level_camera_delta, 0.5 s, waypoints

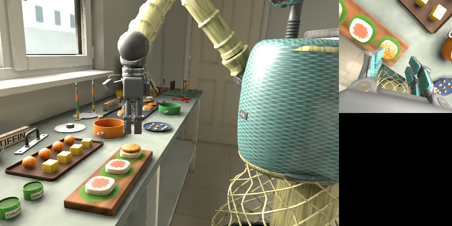R -102 224 718, 0 100 0, -15 0 99, 65. Camera 331, 1 24 97, 100 -5 0

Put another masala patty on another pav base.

R497483681501515500500
